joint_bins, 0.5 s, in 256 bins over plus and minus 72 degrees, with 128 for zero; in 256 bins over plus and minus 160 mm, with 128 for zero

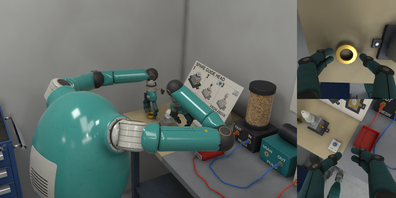R joints 74 59 -43 129 71 -98 156, 433 -138 1032, 41 10 -91, 24 -97 0, 22, tips 0 -20 145, 12 19 146, -12 19 146. L joints 76 43 -57 70 75 -92 111, 573 206 888, 1 0 -100, -31 -95 0, 65, tips 0 42 146, 12 -41 147, -12 -41 146. Torso joints 477. Base. Camera -679 -1024 1868, 63 63 -45, 71 -70 1

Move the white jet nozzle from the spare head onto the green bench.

128 128 128 128 128 128 128 47 128 128 128 128 128 128 128 128 128 134 133 136 151 128 122 146 106 128 122 128 128 135 128 128 135 128 128 128 128 128
